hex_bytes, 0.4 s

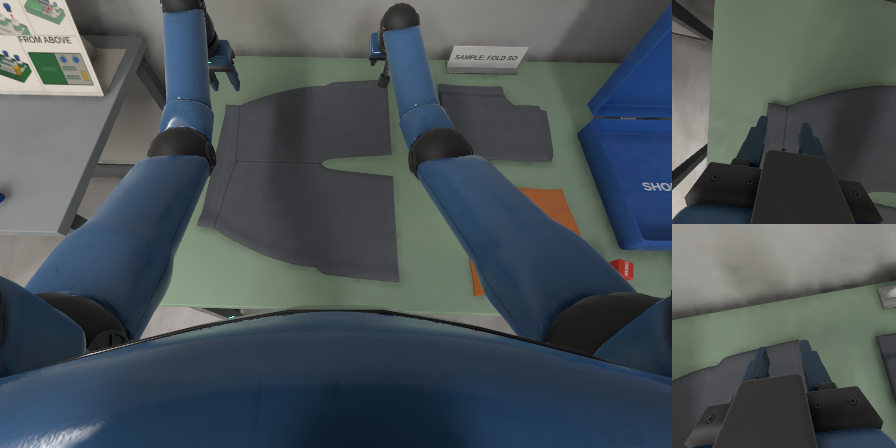R 131 575 757, 1 80 60, 100 0 -1, 46. L -291 577 666, 1 98 21, 100 0 -1, 46. Base. Head 0 66. Camera 676, 0 91 41, 100 0 0

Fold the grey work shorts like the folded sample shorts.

7357FF90D8008008008287C47FE94E800800800827800800800800800
